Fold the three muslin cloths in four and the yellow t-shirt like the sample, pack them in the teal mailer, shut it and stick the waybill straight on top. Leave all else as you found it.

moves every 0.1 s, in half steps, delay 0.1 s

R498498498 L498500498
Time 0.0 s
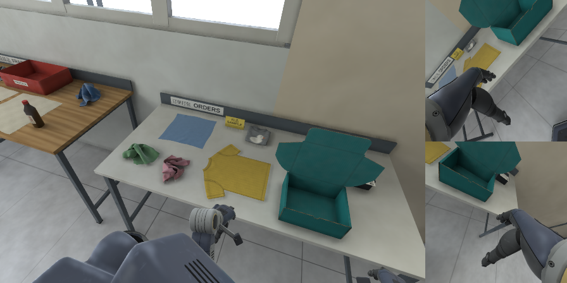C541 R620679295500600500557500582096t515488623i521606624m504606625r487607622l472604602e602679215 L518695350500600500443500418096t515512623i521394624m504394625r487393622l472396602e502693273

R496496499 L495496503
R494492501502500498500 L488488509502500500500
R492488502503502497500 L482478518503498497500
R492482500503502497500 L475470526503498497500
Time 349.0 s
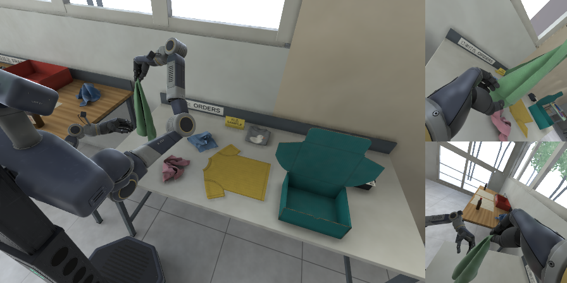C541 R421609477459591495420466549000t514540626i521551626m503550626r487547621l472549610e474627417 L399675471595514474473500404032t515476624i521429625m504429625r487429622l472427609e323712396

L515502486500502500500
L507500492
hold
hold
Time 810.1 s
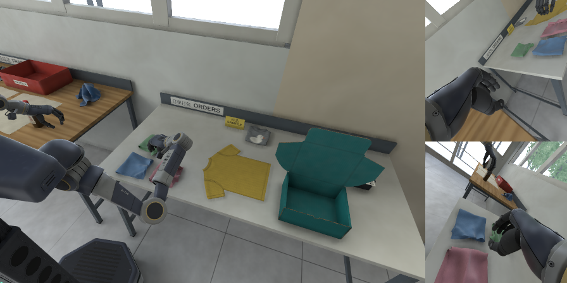C541 R435691445471594519423465553024t515527624i521566625m504566625r487567622l473569609e450681358 L303676478520597513420524445027t515475624i521432625m504432626r488431622l472430609e220663409

R489496505t500484500i500516500m500514500r501511500l500516500e490516519 L504498501498496500500t500516500i500483500m500486500r500489500l500483500
R482492510498502498500t500476500i500523500m500521500r500518501l500520499e501500512 L509498504498492500500t500524500i500476500m500479500r500481501l499479499
R475486516495506497500t500478500i500521500m500517501r500522500l500517498 L513496505496488501500t500520500i500481500m500483500r500485501l501484498
R467484519495508495500m500515500r500515500 L516494509496486501500m500487500r500485499
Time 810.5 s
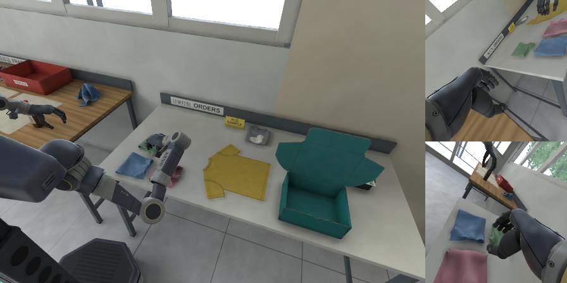C541 R433690447472594519423466554052t515514624i521581626m504579625r488578622l472584610e448683360 L304676479519597513422523442055t515488624i521417626m504419626r488420622l472414610e220662410

R460482523495508495500r500510499l500504499e502500526 L519492510496482501500l501496498
R457480526493508497500l500503499 L521492512494480501500
R457480528493510497500 L521494512494482501500r500498500
R457480528493510495500 L521494512494482501500
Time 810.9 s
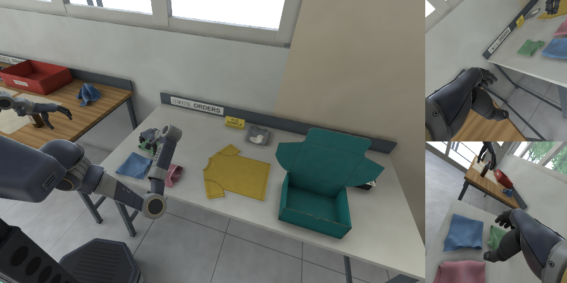C541 R424686453477596515426472561080t515499624i521594625m504594625r488595622l472594607e450682367 L309674482516598511431519430080t515501624i521406625m504406626r487406621l472405607e222657417

R457480526493508495500 L521492512494480501500l500501501
R457480526493508495500 L521492512496480501500
R457480526495508495500 L521492512496480501500l500501501
R457480528495508497500e512472536 L521492512494482501500l500499500
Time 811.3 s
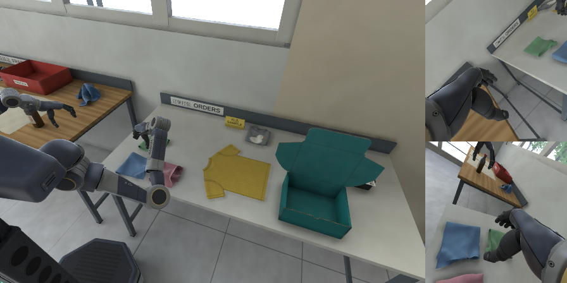C541 R415682459481598510429479568080t515499624i521594625m504594625r488595622l472595607e452677374 L314673485514599509442516420080t515501624i521406625m504406626r487405622l472405607e226652424

R457480526493510497500 L521494512494482501500
R457480526493510495500 L519494512495480503500e524472534
R457480526495508495500 L521492512495480503500e526470535
R457480528495508495500 L521492512494482501500e530474534
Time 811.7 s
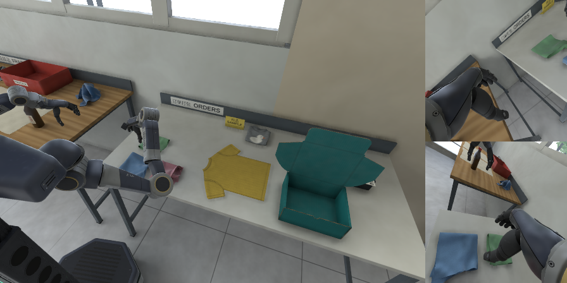C541 R405678466485599507434485573080t515499624i521594625m504594625r488595622l472595607e454670384 L318672488512599506454511412080t515501624i521406625m504406626r487405622l472404607e231646432

R457480528493510497500 L521494512494482501500e527478531
R457480526493510497500 L521492512494480501500
R457482526493508495500 L521492512494480501500
R457480526493508495500 L519492512496480501500
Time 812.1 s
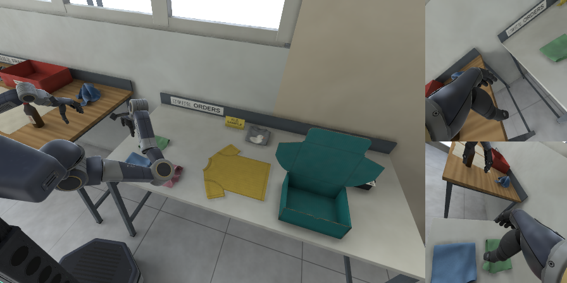C541 R396674472488599502439491578080t515499624i521594625m504594625r488595622l472595607e454663395 L323670491510599503467506406080t515501624i521406625m504406626r487405622l472404607e238641439

R457480526495510495500 L519494512494482501500
R460482525495508497500 L519494512494482501500
R464484522495506497500 L519494510496484501500
R471486519495506497500e487468534 L516494507496486501500
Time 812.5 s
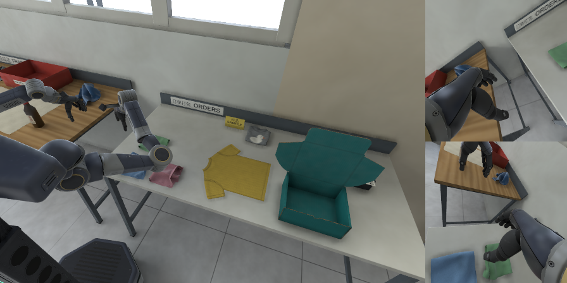C541 R388671477491600498443496582080t515499624i521594625m504594625r488595622l472595607e451657404 L327669494509600500479502402080t515501624i521406625m504406626r487405622l472404607e244639443

R478490511498506498500 L511494504498490502500
R485492505498504498500 L506496501500494500500
L502498498500498500500
hold
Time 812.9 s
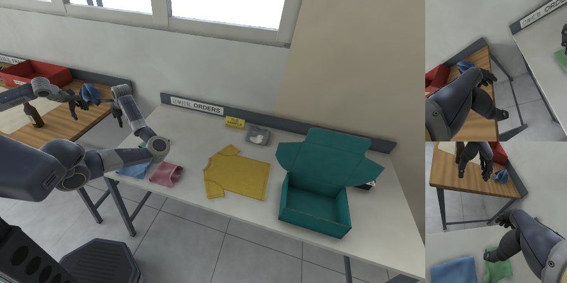C541 R384669481493600495446500584080t515499624i521594625m504594625r488595622l472595607e449652409 L330669495509600499487501401080t515501624i521406625m504406626r487405622l472404607e248637445

hold
R500498498
B500497500
B500491498
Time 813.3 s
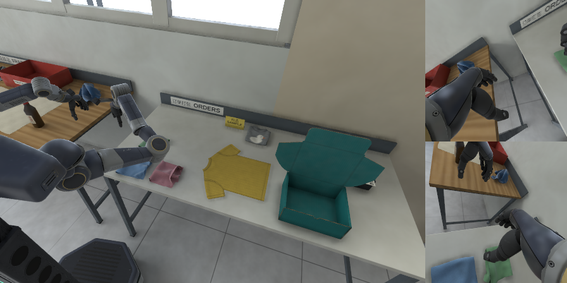C541 R383668481493600495446500584080t515499624i521594625m504594625r488595622l472595607e449652410 L330668495509600499487500401080t515501624i521406625m504406626r487405622l472404607e249636445

B499484497
B498477496
R507500496 B498471494
B498465493
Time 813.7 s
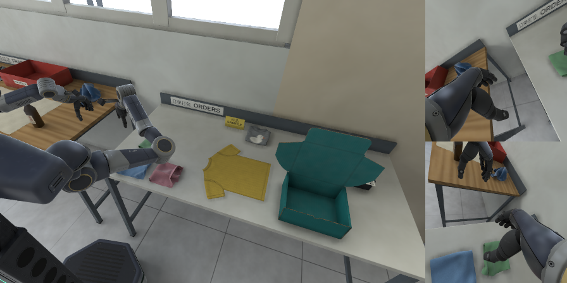C541 R394668478493600495447500585080t515499624i521594625m504594625r488595622l472595607e459652406 L341668493509600499486500401080t515501624i521406625m504406626r487405622l472404607e259636445

B498459492
B497453491
B497448490
B496444489
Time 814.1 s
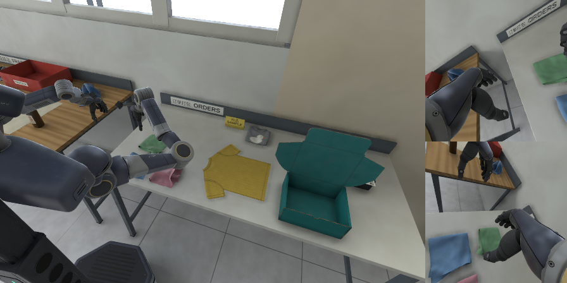C541 R417668473493600495450500586080t515499624i521594625m504594625r488595622l472595607e480652399 L364669489509600499483500401080t515501624i521406625m504406626r487405622l472404607e281636443

B496441488
B496437488
B496434488
B496432487
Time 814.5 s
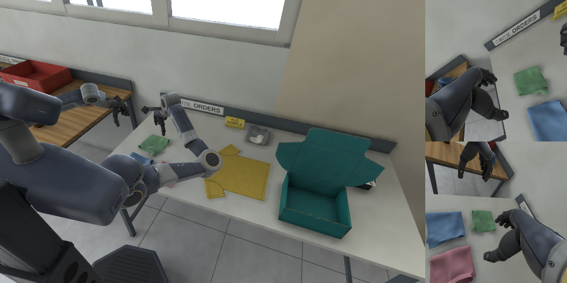C541 R449668464492600496453500588080t515499624i521594625m504594625r488595622l472595607e509652388 L397668482509600499480500402080t515501624i521406625m504406626r487405622l472404607e312636439

B495431486
B495430486
B495430487
B496431487
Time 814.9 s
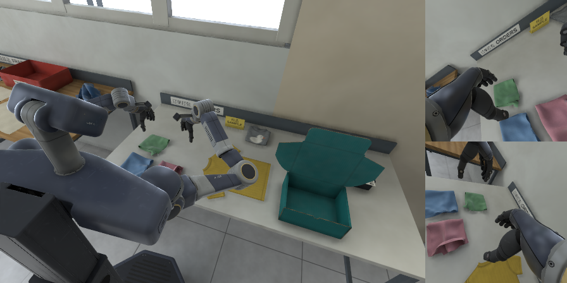C541 R484668453492600496456500590080t515499624i521594625m504594625r488595622l472595607e540652375 L432668473508600498476500403080t515501624i521406625m504406626r487405622l472404607e345636434

B496433487
B496435487
B496437487
B496440488
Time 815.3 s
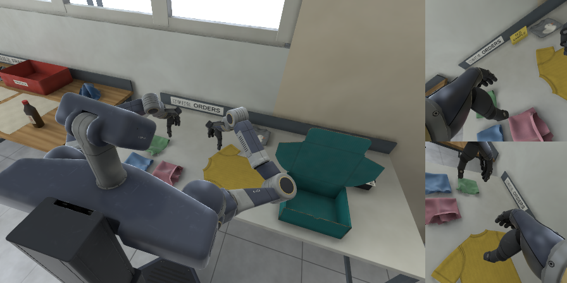C541 R513669443492600496460500591080t515499624i521594625m504594625r488595622l472595607e562652364 L462669465508600498472500404080t515501624i521406625m504406626r487405622l472404607e370636429

B496444489
B497449490
B497454491
B497459492
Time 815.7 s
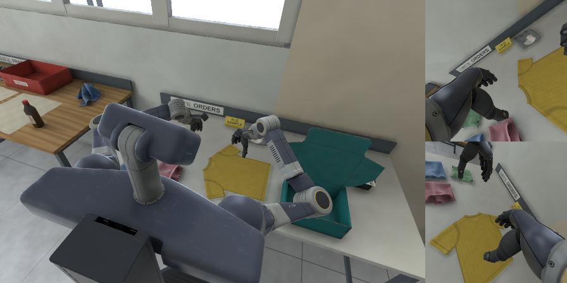C541 R539668432492600497463500593080t515499624i521594625m504594625r488595622l472595607e587652351 L489668456508600498469501405080t515501624i521406625m504406626r487405622l472404607e397636423

B498465494
B499471495
B499477496
B499484497
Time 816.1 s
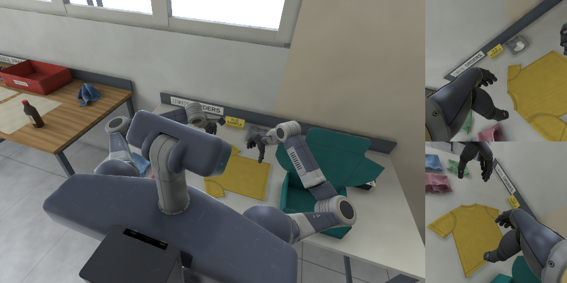C541 R555668425492600497464500593080t515499624i521594625m504594625r488595622l472595607e602652343 L505668450508600498467500405080t515501624i521406625m504406626r487405622l472404607e414636419

B499491498
hold
hold
hold
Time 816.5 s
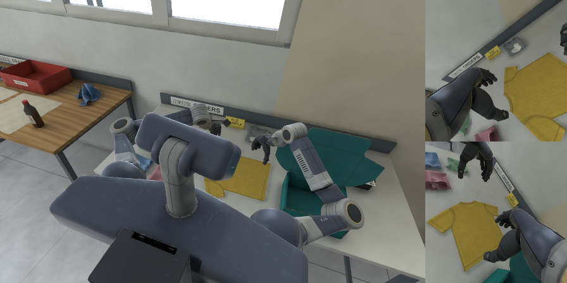C541 R558668423492600497465500594080t515499624i521594625m504594625r488595622l472595607e607652341 L509668448508600498467500406080t515501624i521406625m504406626r487405622l472404607e419637417

hold
hold
hold
hold
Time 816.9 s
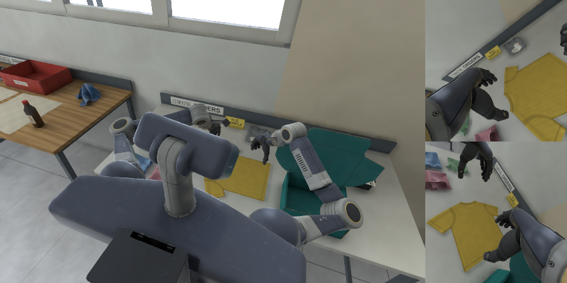C541 R558668423492600497465500594080t515499624i521594625m504594625r488595622l472595607e607652340 L509668448508600498467500406080t515501624i521406625m504406626r487405622l472404607e419636417

hold
R498506500 L498506498
R499516504500498500500 L500516498
R500526508502494498500 L500528500500500502500
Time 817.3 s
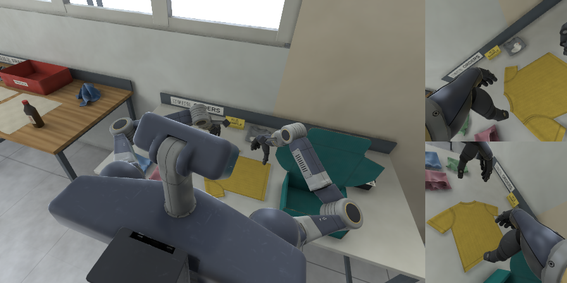C541 R558670424492600497464500593080t515499624i521594625m504594625r488595622l472595607e607653341 L509670448508600498467500406080t515501624i521406625m504406626r487405622l472404607e419638417

R499536513502494498500 L500536500
R499544513502492498500 L500544500500500502500
R499548513502492498500 L498548500e498520498
R499550513502492498500 L500550498503500503500
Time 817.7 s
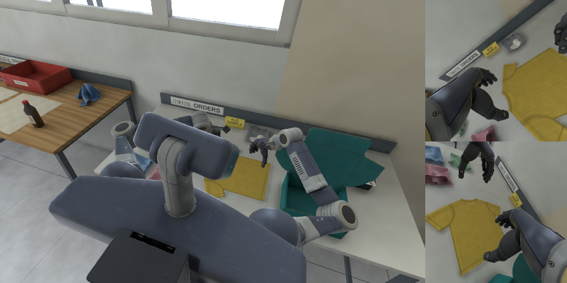C541 R558680427494600497459500591080t515499624i521594625m504594625r488595622l472595607e605658341 L509680449507600498467500406080t515501624i521406625m504406626r487405622l472404607e418642417

R499550513503490497500e490524502 L500550498
R501552512503490497500e492520500 L500552500501500504500
R500552510502492498500 L500552500
R500552508502492498500 L500552500500500502500
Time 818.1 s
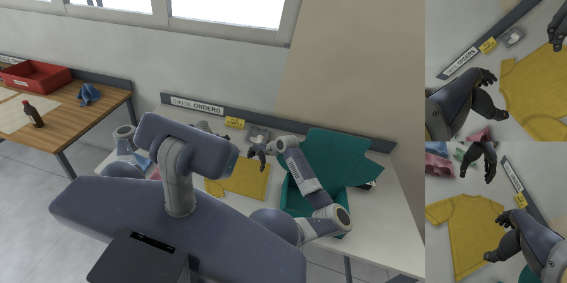C541 R559691430496600498453500588080t515499624i521594625m504594625r488595622l472595607e603663341 L509691449504600499467500406080t515501624i521406625m504406626r487405622l472404607e419647417

R499552506502492498500 L500550500500502502500
R499552504501492496500 L500550498501502504500
R499550504503492495500 L500552498e503520497
R499550504503492497500 L498552498502500502500
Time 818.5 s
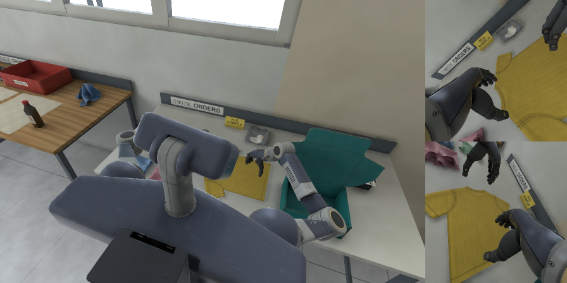C541 R559702432498600498448500585080t515499624i521594625m504594625r488595622l472595607e601668341 L509701450502600499466500406080t515501624i521406625m504406626r487405622l472404607e420652416

R498552502502492498500 L498550498502500502500
R498552500502492498500e491518498 L500550498
R498552498502494498500e493518495 L500550498500500502500
R500546498e491520496 L500546498
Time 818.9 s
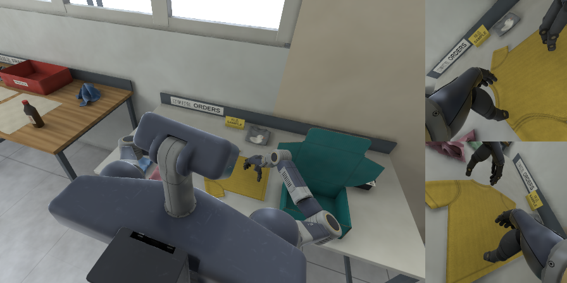C541 R559713433500600500443500582080t515499624i521594625m504594625r488595622l472595607e599673340 L509713450501600500466500406080t515501624i521406625m504406626r487405622l472404607e420657415

R500540498e491518496 L500538498
R500530498 L500528498
R500522498 L500520498
R500516498 L499516496
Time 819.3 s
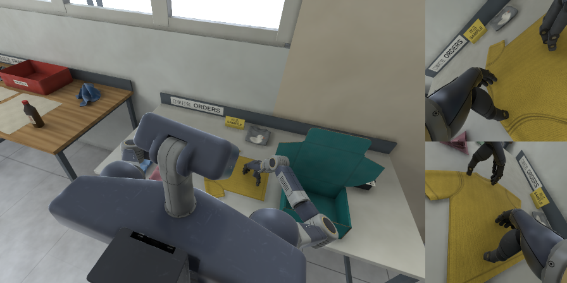C541 R559722433500600500442500582080t515499624i521594625m504594625r488595622l472595607e597677339 L509721450500600500466500406080t515501624i521406625m504406626r487405622l472404607e421662414

R498514498 L498516498
R500514498 L498516498e504504499
R500514498 L500514498e504500501
hold
